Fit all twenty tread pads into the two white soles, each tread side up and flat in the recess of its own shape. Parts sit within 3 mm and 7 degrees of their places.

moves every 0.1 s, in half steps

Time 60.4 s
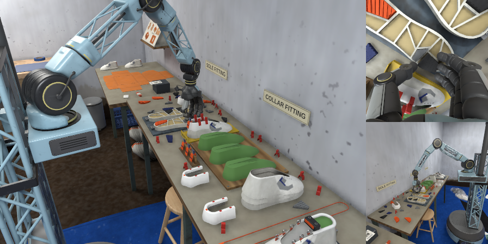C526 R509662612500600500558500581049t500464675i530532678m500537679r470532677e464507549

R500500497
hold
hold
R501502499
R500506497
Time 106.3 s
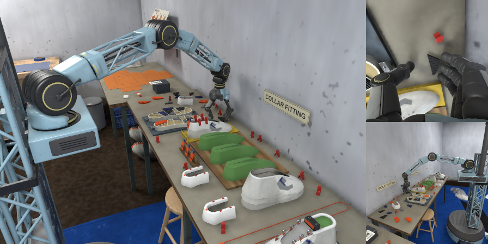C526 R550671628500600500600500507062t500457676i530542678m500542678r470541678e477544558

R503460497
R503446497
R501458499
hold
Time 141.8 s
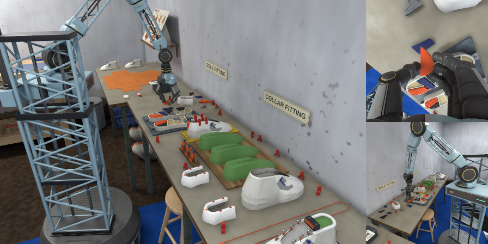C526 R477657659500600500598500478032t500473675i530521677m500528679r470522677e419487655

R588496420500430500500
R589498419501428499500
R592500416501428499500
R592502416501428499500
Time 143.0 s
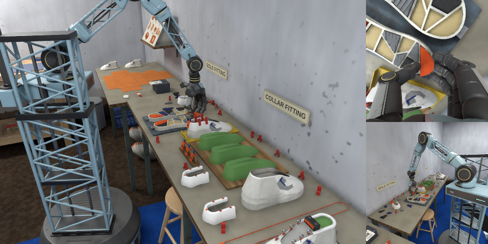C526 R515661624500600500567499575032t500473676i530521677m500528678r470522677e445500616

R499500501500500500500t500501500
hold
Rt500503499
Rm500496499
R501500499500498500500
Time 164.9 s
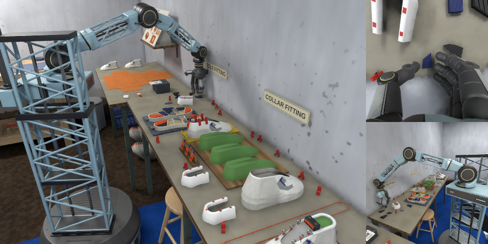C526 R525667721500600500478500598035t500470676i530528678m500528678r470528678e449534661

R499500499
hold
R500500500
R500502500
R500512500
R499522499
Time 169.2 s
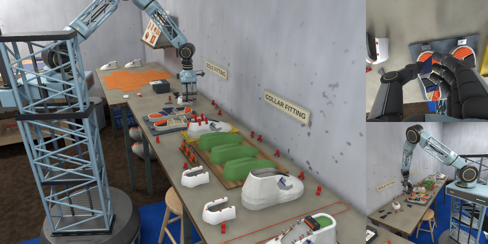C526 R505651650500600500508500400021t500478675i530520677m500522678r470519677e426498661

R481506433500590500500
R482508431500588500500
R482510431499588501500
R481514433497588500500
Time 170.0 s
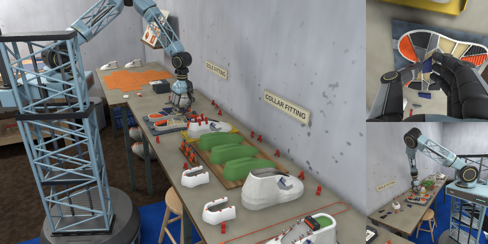C526 R497658623500600500409500459021t500478675i530520677m500522678r470519677e429505665

R492528471500538500500
R495520487499518499500
R498510496t500503500
R500502500
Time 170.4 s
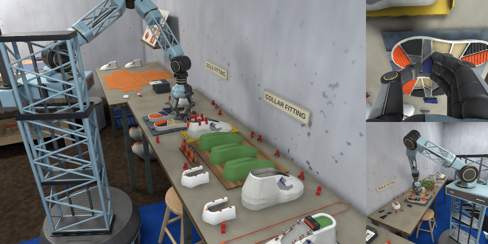C526 R497662620500600500404500471021t500478675i530520677m500522678r470519677e432508665

Rm500495499
Ri500499500r500499500
Rt500504499i500498500
Rm500495499
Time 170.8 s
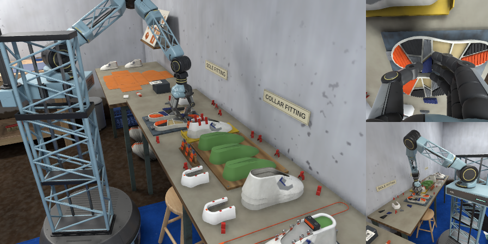C526 R497662620500600499404500471020t500478676i530519677m500522678r470519677e432508665

R501502501m500494499
R500506503501502501500r500499500
R499506501t500505498
R500504500m500494498
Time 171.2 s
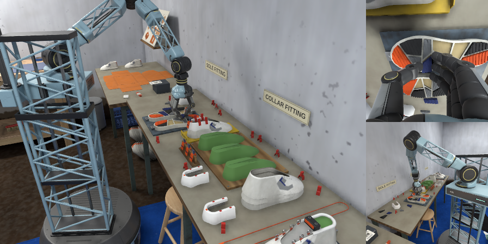C526 R497663620500600500404500471020t500478676i530519677m500521678r470518677e432509665

R500502500i500498500
Rt500503499i500499500m500495499
R500502500t500501500m500498500
Rt500499500i500501500m500501500
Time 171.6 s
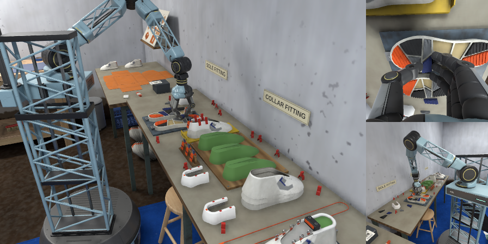C526 R497663620500600500404500471021t500478676i530519678m500522679r470518677e433509665

Rr500501500
Rt500499500i500502500m500501500r500502500
Rt500499500m500502500
Rt500496500i500504500m500504500r500504500
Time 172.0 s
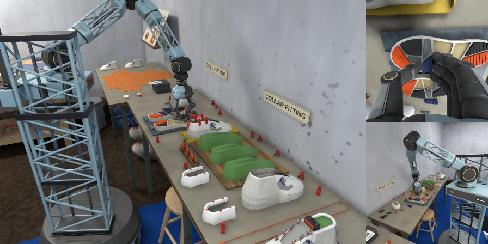C526 R497663620500600500404500471023t500476676i530521678m500523679r470519677e433509665

Rt500495500i500504500m500506500r500504500
Rt500494500m500506500
Rr500502500
R500498500m500503500
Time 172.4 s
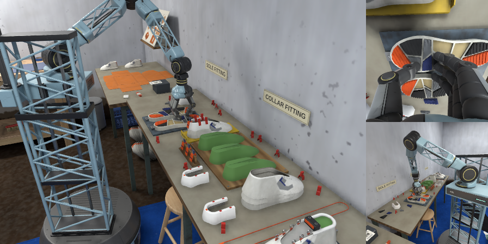C526 R497663620500600500404500471034t500471676i530524678m500528678r470523677e433509665

R500490500t500498500
R497482503t500500499i500501500m500499500r500501500
R492480517500496500500t500501500m500497500r500502501
R487482537500492500500t500499500i500504500m500500499r500505501
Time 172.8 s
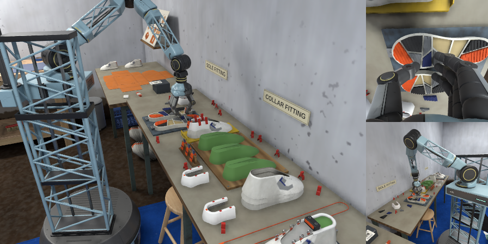C526 R496660623500600500405500470033t500471675i530525678m500528678r470524677e431507666

R478486564500488500500t500495501i500507500m500504500r500508501
R468492587500484500500t500491500i500510500m500508500r500511500
R461496606500482500500t500491500i500509500m500508500r500509500
R459498615500480500500r500506500
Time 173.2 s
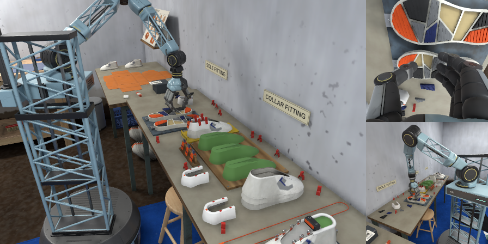C526 R490658642500600500409500459049t500463676i530535678m500535678r470535678e421503673

R457502616500480500500
R457504616500480500500
R459506615500480500500
R457508616500480500500
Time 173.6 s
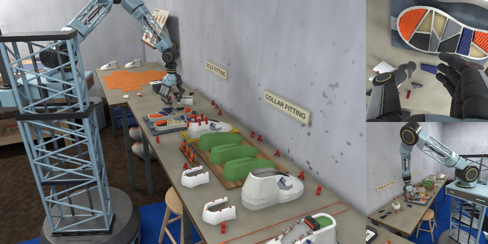C526 R481659666500600500416500446053t500461676i530537678m500537678r470537678e409502684

R457512616500480500500
R460514613500480500500
R464520606500482500500
R467524595501484501500
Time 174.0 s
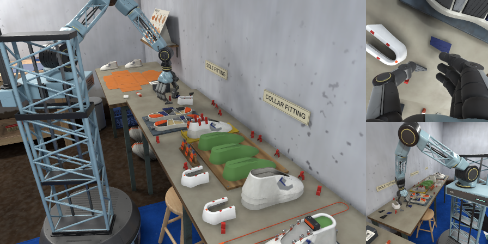C526 R473663689500600499424499435053t500461676i530537678m500537678r470537678e399505693

R474526569501488501500
R485522543500492500500
R494516519
R497508506503498500500
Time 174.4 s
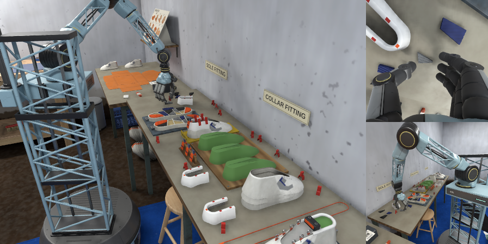C526 R470667697500600499427499431053t500461676i530537678m500537678r470537678e395509698

hold
R501500499
hold
hold
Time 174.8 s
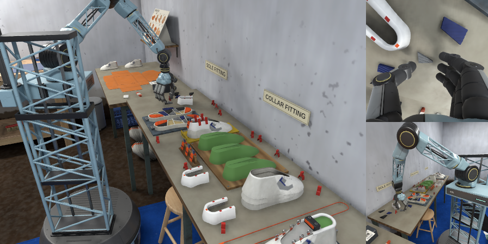C526 R470667697500600500428500431053t500461676i530537678m500537678r470537678e396509697

hold
hold
R504512501
R506524503
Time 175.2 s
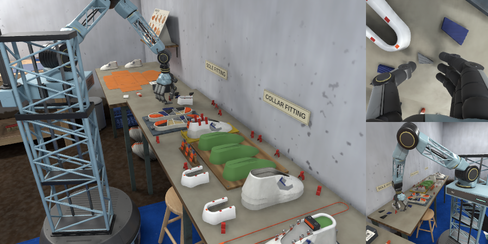C526 R471669697500600500428500431053t500461676i530537678m500537678r470537678e397509698

R506528503
R500522503
R499512501
R497508500
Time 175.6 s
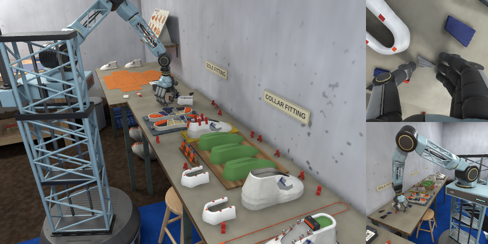C526 R471673698500600500428500431053t500461676i530537678m500537678r470537678e399513699

R500504500
hold
Rt500501500i500499500m500499500r500499500
Rt500505500i500495500m500495500r500495500
Rt500508500i500492500m500492500r500491500
Ri500494500m500494500r500495500
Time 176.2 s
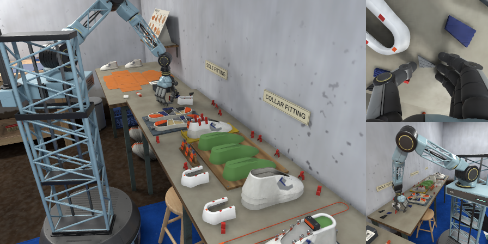C526 R471673698500600500428500431046t500464676i530533678m500533678r470533678e399513699

Rt500503500i500499500m500499500r500499500
Rt500506499i500498500m500498500r500498500
Rt500506499i500498500m500497500
hold
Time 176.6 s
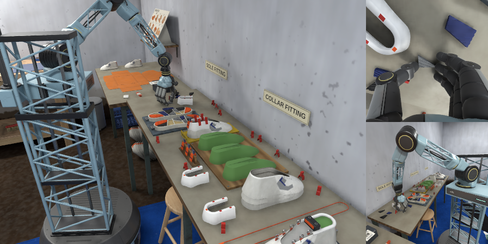C526 R471673698500600500428500431039t500468675i530530678m500530678r470530678e399513699

Rt500505499i500497500m500497500r500497500
Rm500496499
hold
R500500497t500505499m500495499r500498499
R501484493500496500500
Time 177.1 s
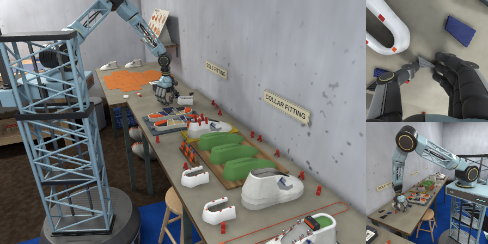C526 R471673697500600500428500431038t500469675i530527678m500531678r470526677e399513699

R507466484500490500500
R517448461500476500500
R527444435500460500500
R539450411500446500500
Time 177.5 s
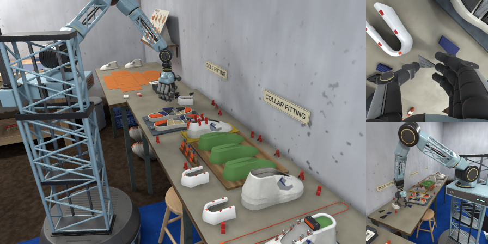C526 R475662688500600500444500417038t500470675i530527678m500531678r470525677e401505692

R543462398500436500500
R546476392499432501500
R549484392499432501500
R548492389500432500500
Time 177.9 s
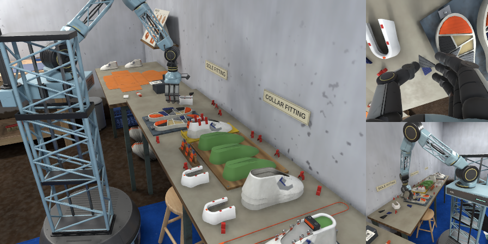C526 R485658666500600500490500401038t500470675i530527678m500531678r470525677e413497675

R547498391500432500500
R544506397500436500500
R541514409500442500500
R530516432500456500500
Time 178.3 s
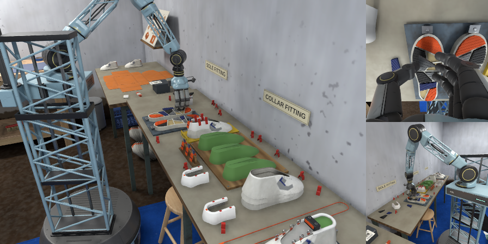C526 R494660645500600500533500406038t500470675i530527678m500531678r470525677e427495657

R518516457500472500500
R506512481500486500500e518504475
R501508496
hold
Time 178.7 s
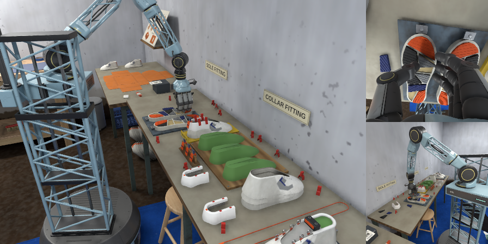C526 R495662641500600500542500409038t500470675i530527678m500531678r470525677e431497651

hold
hold
hold
R499502499500502500500
R497506500
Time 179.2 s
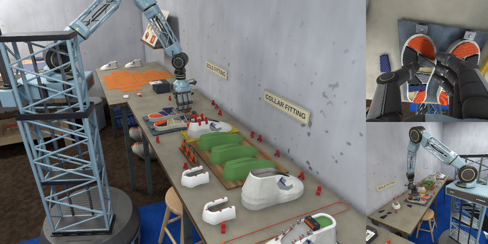C526 R495662641500600500542500409038t500470675i530527678m500531678r470525677e431497651

R499506501
R500504500
R500502500
Rt500503499i500499499m500495499
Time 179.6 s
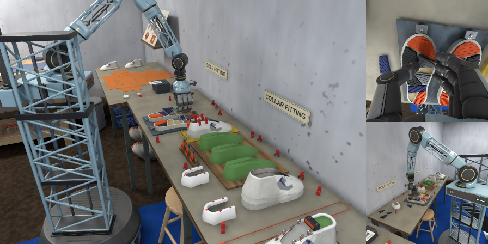C526 R495663641500600500541500409038t500470675i530527678m500531678r470525677e432497651

Rt500501500i500499500m500498500
Rt500499500i500501500m500501500
Rr500501500
Rt500499500i500502500m500501500r500502500
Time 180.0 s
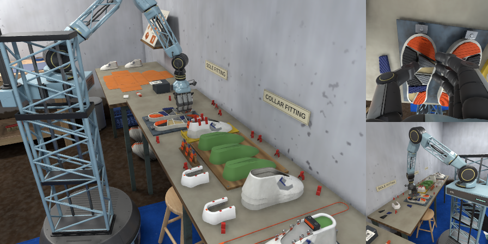C526 R495663641500600500541500409040t500469675i530527677m500532678r470526677e432497651

Rt500499500i500502500m500501500
Rt500497500i500504500m500503500r500504500
Rt500496500i500506500m500504500r500506500
Rt500496500m500502499r500506500
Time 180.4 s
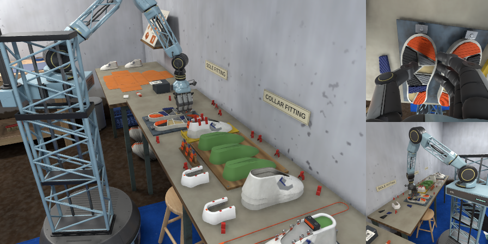C526 R495663641500600500541500409046t500466676i530532678m500535678r470531677e432497651

Rt500497500r500505501
Rt500498500i500502500m500499500
R500492500
R499484504
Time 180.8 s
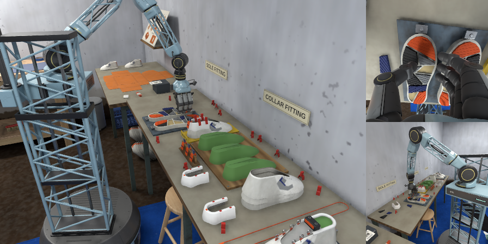C526 R495662641500600500541500409048t500464676i530534678m500535678r470534678e432497651

R498478520500494500500
R496478543500488500500t500501500i500499500m500499500r500499500
R496482578500478500500t500502500i500500501
R492486605500468500500t500505499i500498500m500497499r500497499
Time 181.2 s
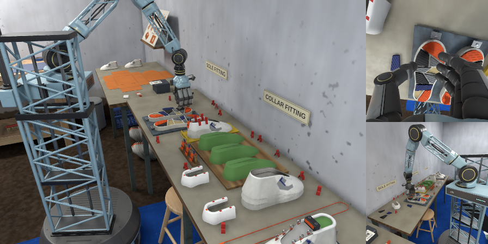C526 R494658653500600500552500414046t500465676i530534678m500534678r470534678e427495655

R490488625500462500500t500500501i500501500m500499500r500500501
R490490631500462500500t500499500i500499500r500500501
R491494633500462500500r500501500
R491496633500460500500t500499500
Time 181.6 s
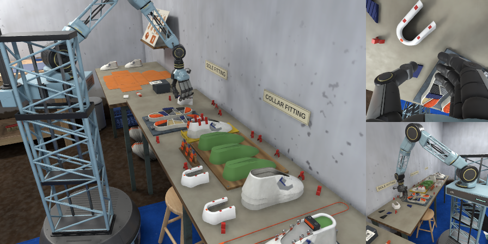C526 R493656680500600500573500432045t500465676i530534678m500533678r470533678e421497666

R491496633500460500500
R492498632501460499500
R492504632501460499500
R492510629503462500500
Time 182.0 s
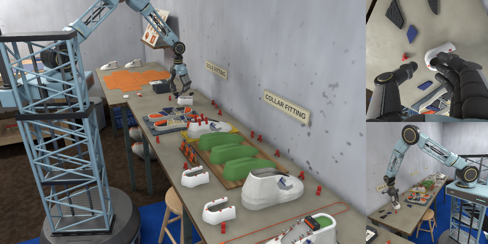C526 R491656707500600499590499456046t500464676i530533678m500533678r470534678e417502677

R490526619501466501500
R492540602500470500500
R497548565501480499500
R497544530
